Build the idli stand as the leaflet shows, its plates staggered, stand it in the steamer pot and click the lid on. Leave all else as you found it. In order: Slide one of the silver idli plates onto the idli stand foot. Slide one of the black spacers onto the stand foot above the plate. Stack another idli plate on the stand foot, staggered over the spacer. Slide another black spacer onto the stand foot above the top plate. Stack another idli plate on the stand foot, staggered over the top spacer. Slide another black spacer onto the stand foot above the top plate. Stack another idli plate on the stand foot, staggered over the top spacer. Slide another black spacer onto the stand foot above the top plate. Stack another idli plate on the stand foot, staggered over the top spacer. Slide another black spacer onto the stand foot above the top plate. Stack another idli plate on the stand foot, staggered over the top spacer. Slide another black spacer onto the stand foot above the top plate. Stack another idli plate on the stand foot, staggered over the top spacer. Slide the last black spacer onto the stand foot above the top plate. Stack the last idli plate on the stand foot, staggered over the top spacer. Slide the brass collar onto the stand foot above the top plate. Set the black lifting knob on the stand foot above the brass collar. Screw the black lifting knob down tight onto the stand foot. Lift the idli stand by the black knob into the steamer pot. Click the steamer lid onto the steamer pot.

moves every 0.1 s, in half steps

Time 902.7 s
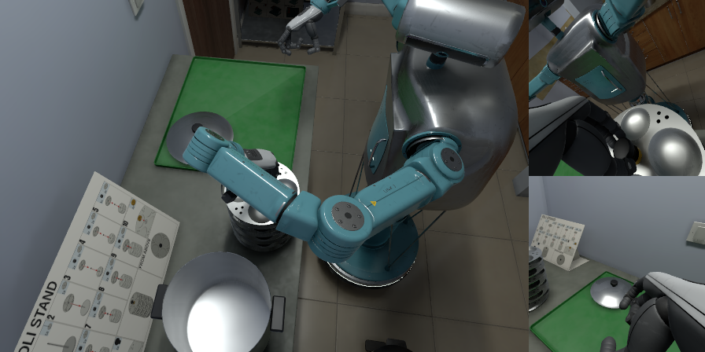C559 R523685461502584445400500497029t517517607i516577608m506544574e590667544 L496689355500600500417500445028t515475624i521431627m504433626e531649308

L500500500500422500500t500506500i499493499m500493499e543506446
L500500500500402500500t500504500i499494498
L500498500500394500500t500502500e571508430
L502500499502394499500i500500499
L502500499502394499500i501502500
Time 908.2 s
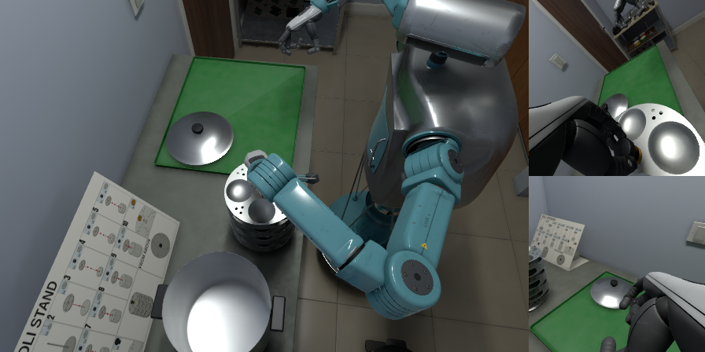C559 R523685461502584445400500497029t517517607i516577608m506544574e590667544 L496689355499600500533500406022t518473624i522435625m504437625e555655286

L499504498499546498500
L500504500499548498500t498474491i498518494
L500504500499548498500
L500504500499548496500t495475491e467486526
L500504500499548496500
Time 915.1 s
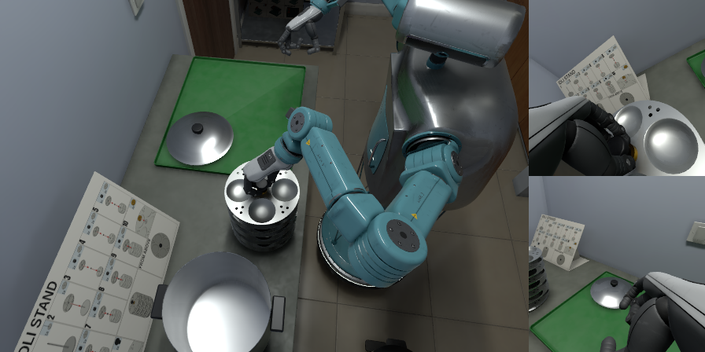C559 R523685461502584446400500497029t517517607i516577608m506544574e590667544 L496692355500600500593500537013t516472624i525444626m503445625e547640296

L501486502
L501472502t502475491i495518492
L499448503
L499424503t502474491i495517492m501508496
L501394502t503474491i495518493m501510496
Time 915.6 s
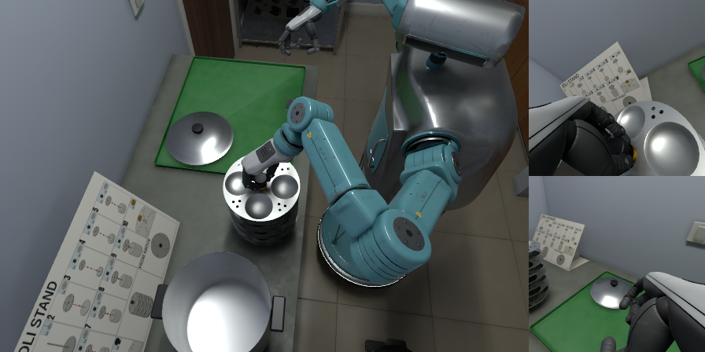C559 R523685461502584446400500497029t517517607i516577608m506544574e590667544 L496683355500600500593500536009t514469624i524445625m504445625e548638297

L501382502e518460512
L503376501e517456517
L503378501e513456523
L503374501e512454525
L503376503e512454530
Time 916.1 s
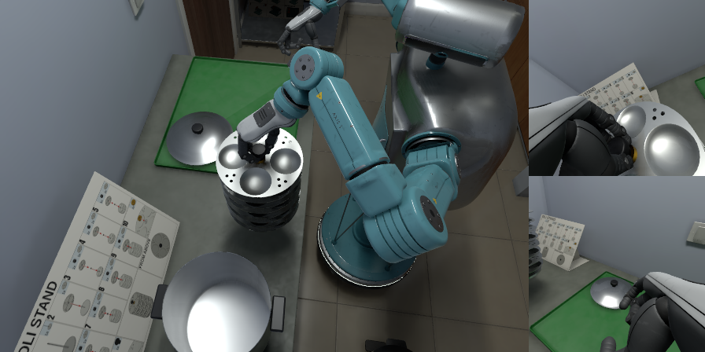C559 R523685461502584446400500497029t517517607i516577608m506544574e590667544 L496653355500600500593500536009t514469624i526445626m503445626e552628301

L501378502t504473491i494519492m501511495e512456534
L500382500e510458537
L499392496e512460536
L499404492500498500500e510466535
L496426484500496500500t500473490i503522491e508478525
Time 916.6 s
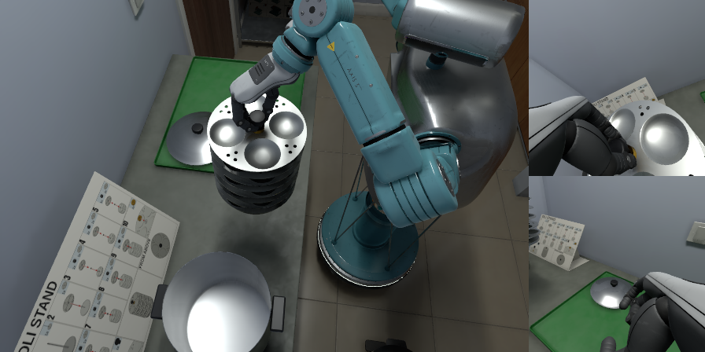C559 R523685461502584446400500497029t517517607i516577608m506544574e590667544 L495627354501600500593499536010t518471625i517443626m503447626e554617311

L493448477498496501500e507490512
L490470465498494501500t497472489m502509495e507502497
L488482455501492502500e508506488
L485488446501492502500e508512482
L481490437498492501500t502470489m502511494e506512483
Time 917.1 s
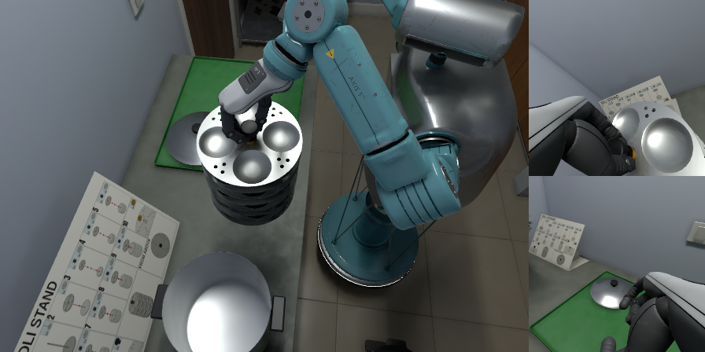C559 R523685461502584446400500497029t517517607i516577608m506544574e590667544 L491623342500600500591500542013t515472625i518443626m503446626e555617310

L478492429498490501500e505516481
L478490423500488500500e506516483
L475488415500486500500e505514485
L473488412501486502500e504510490
L473488412499486503500e501510493
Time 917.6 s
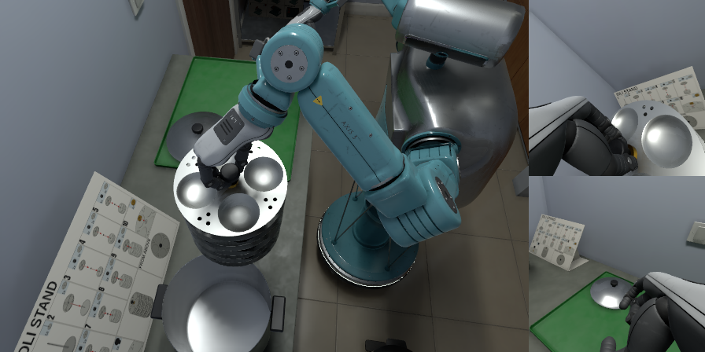C559 R523686461502584446400500497029t517517607i516577608m506544574e590667544 L484624319501600501585499552014t518473625i518442627m504446626e555621305

L476488413498486501500e497510499
L475486415498488501500e495506504
L476488419500488500500e490494517
L480486428500490500500
L482486438499490503500
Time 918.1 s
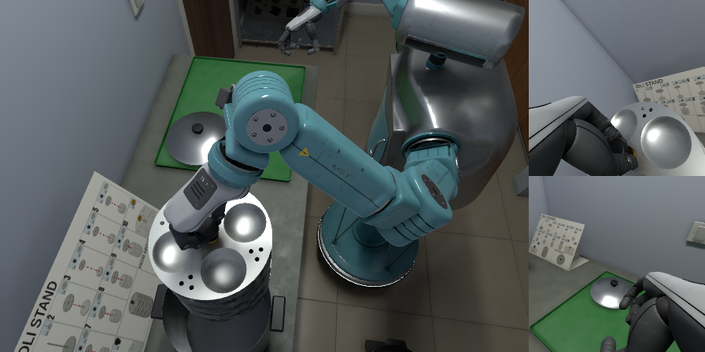C559 R523686461502584446400500497029t517517607i516577608m506544574e590667544 L477624297501600500579499561012t519472625i517443626m505447626e552622307

L484486448499492503500
L487488458498494501500
L491486467498494501500
L493488477
L498488486501498502500
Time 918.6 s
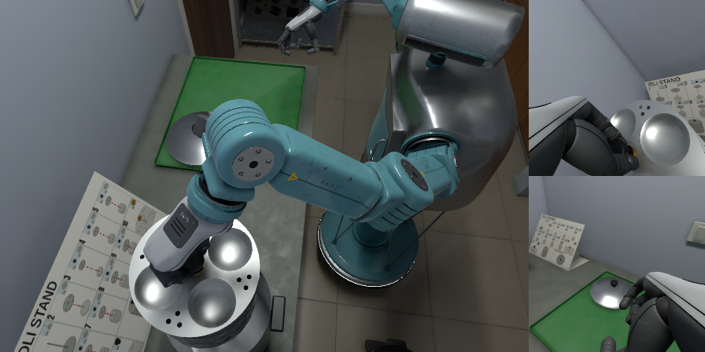C559 R523685461502584446400500497029t517517607i516577608m506544574e590667544 L473624286501600500576499565014t520473625i517443627m505446626e547621312

L501488493
L504488499
L503488503
hold
hold
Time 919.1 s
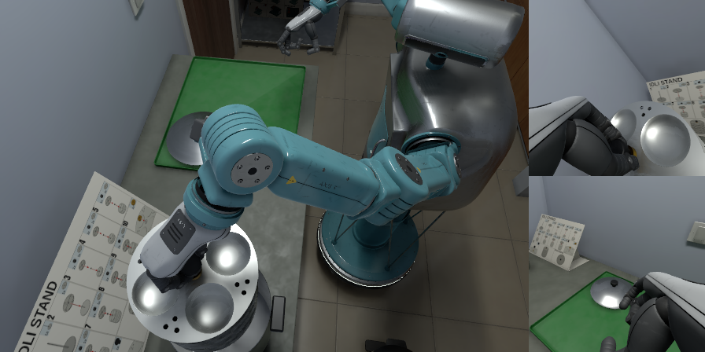C559 R523685461502584446400500497029t517517607i516577608m506544574e590667544 L473624285501600500576499565014t520473625i517443627m505446626e545621315

hold
hold
hold
hold
hold
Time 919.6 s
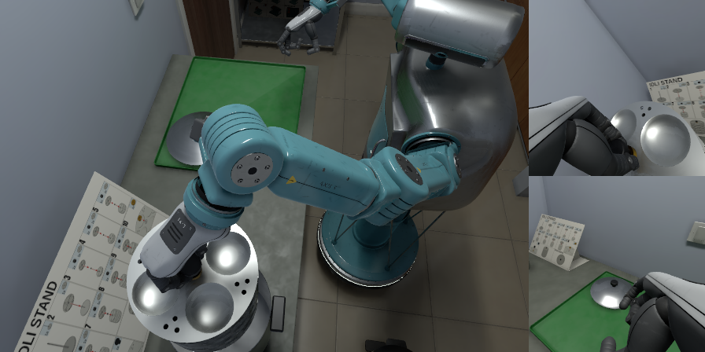C559 R523685461502584446400500497029t517517607i516577608m506544574e590667544 L473624285501600500576499565014t520473625i517443627m505446626e545621315

hold
hold
hold
hold
hold
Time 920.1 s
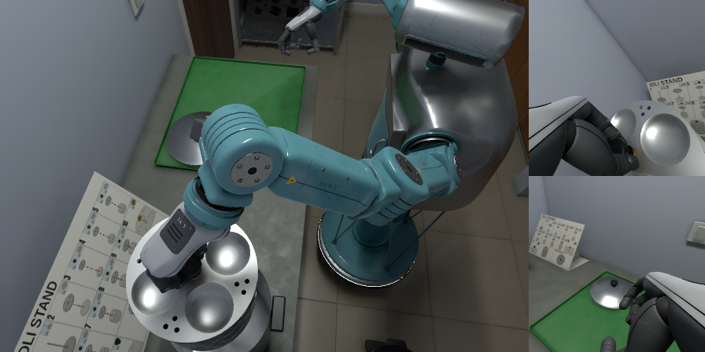C559 R523685461502584446400500497029t517517607i516577608m506544574e590667544 L473624285501600500576499565014t520473625i517443627m505446626e545621315

hold
L508504503
L509522505
L509538505501498502500
L506544504e527528448
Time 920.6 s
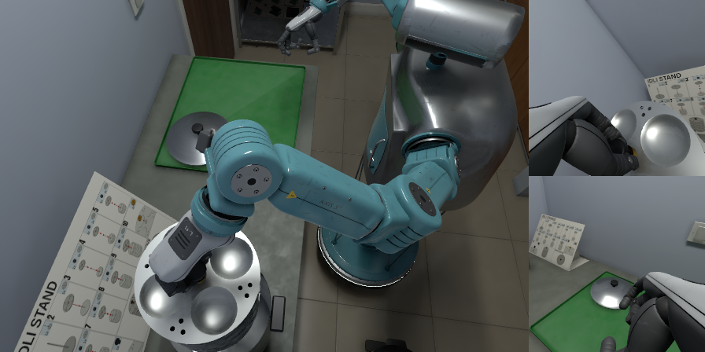C559 R523685460502584446400500497029t517517607i516577608m506544574e590667544 L474631285500600500575500566014t520473625i517443627m505446626e549626305

L504556505e526534451
L504570505e520554447
L505576502e517562450
L504576500e518556458
L503572503e517550467
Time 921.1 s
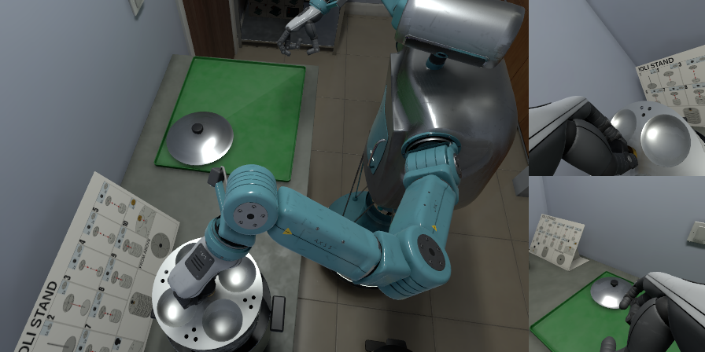C559 R523685461502584446400500497029t517517607i516577608m506544574e590667544 L474654285500600500575500566011t520471625i517444626m505447626e555640291

L503572503e517544472
L503574503e518542475
L503574501m500511495e517540478
L503574501i502522491e514540481
L503570503e513536484
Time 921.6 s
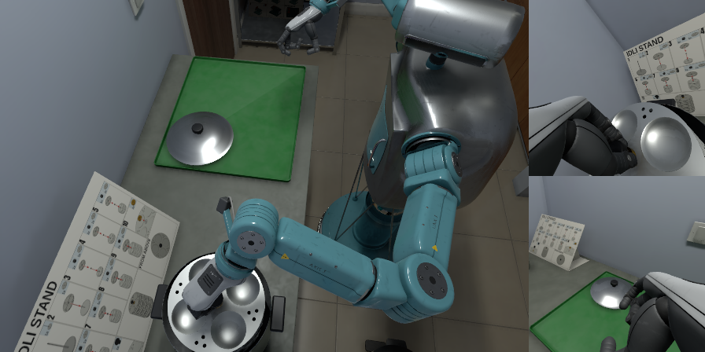C559 R523686461502584446400500497029t517517607i516577608m506544574e590667544 L474677285500600500575500566009t519470625i519446626m504447626e559652284

L503564503e514528488
L503552503e511520491
L503536501e509512494
L503520501
L503504503
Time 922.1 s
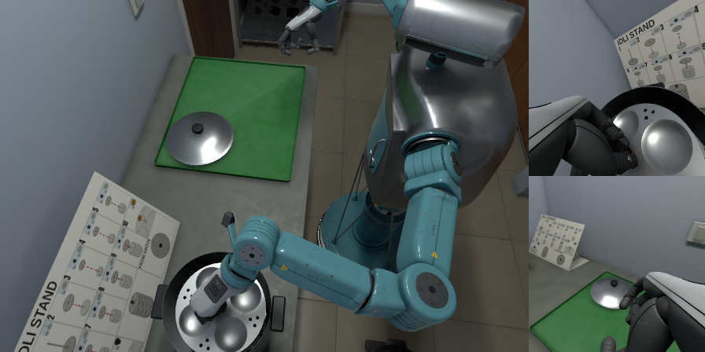C559 R523685461502584446400500497029t517517607i516577608m506544574e590667544 L474690286499600500575501566010t520471625i521446626m504446626e562658282

hold
hold
L503496497
hold
hold
L504506499t498477493i499515494m500509496
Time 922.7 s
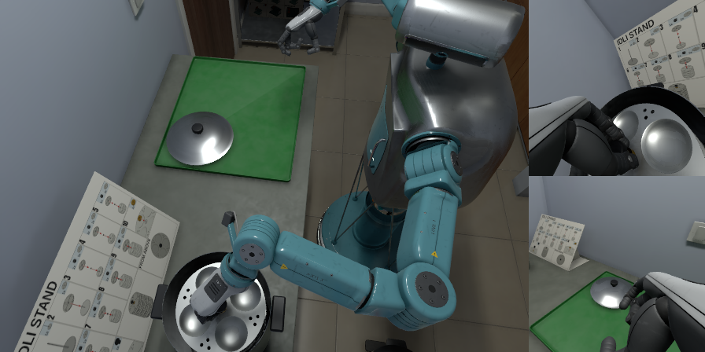C559 R523686461502584445400500497029t517517607i516577608m506544574e590667544 L474690286499600499575501566011t520472625i521446626m504446626e562658282

Lt499492498i500505498m500503499
L505504496501500497500t500501500i499499500m500499500
Lt499501500i499498500m501498500
Lt499501500i499499500m500498500
Lt498501499i499499499m500497500
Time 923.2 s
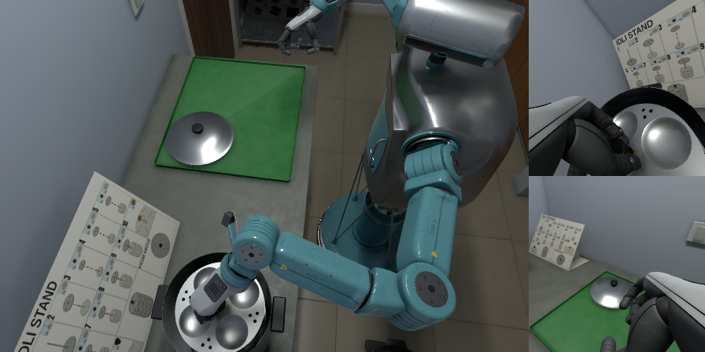C559 R523686461502584445400500497029t517517607i516577608m506544574e590667544 L473691286499600500576501565017t522475625i522442627m504444626e562658282

Lt497503499i499495499m500493500
Lt495507499i500484499m501485499
Lt493513499i499484498m500482499
Lt495515499i500481498m500483499
Lt498511500i500488500m500487500
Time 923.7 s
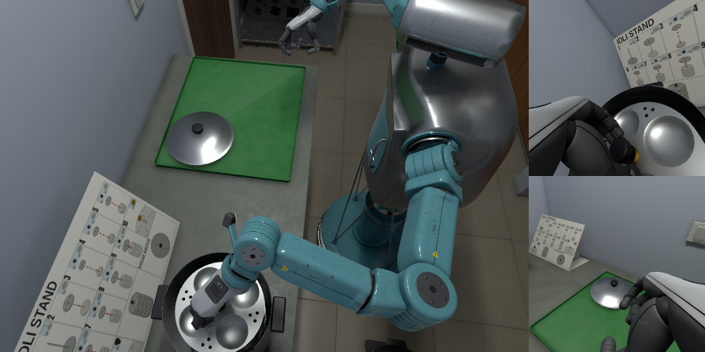C559 R523685461502584445400500497029t517517607i516577608m506544574e590667544 L474691286500600500575500566048t515487624i521424625m504425625e562658282

Lt500504500i500493501m500493500
Lt500498501
Lt500496500
Lt500497500i500501500
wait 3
L500494500
L500472500
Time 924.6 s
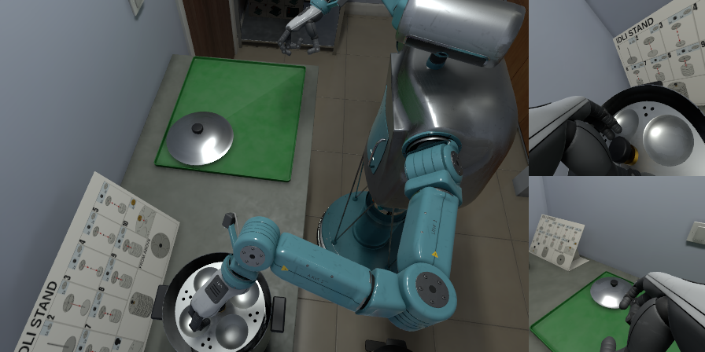C559 R523685461502584445400500497029t517517607i516577608m506544574e590667544 L474691286500600500575500566056t515489624i521418626m504418625e562658282

L499448503
L497436514500502500500
L495436530500504500500
L488454561500510500500
L481474587500514500500e471464525
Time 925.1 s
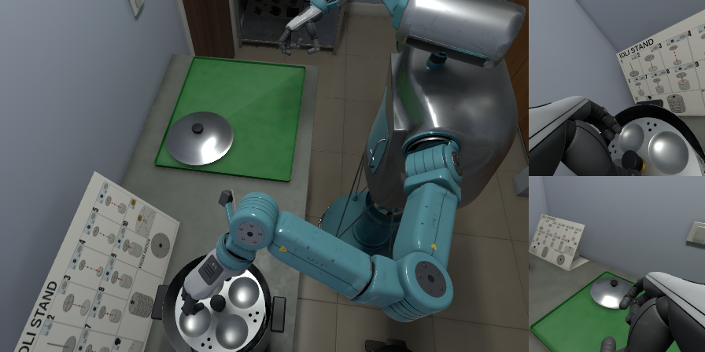C559 R523685461502584446400500497029t517517607i516577608m506544574e590667544 L473676292500600500578500563056t515489624i521418626m504418625e558652285

L477490604500516500500e467460531
L477494608500516500500
L477498608500516500500
L476502607500518500500
L478506606500518500500
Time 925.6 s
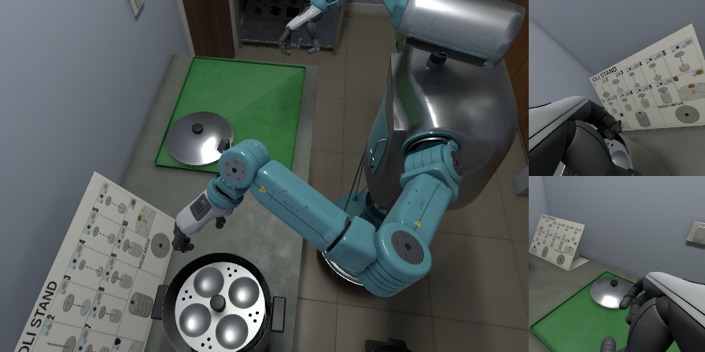C559 R523685461502584446400500497029t517517607i516577608m506544574e590667544 L466675321500600499586500550056t515489624i521418626m504418625e548643294

L478512606500518500500
L478518606502518499500e460482546
L477524604502518499500e460482551
L478528601501516502500e459488553
L478534601501516502500e461496552
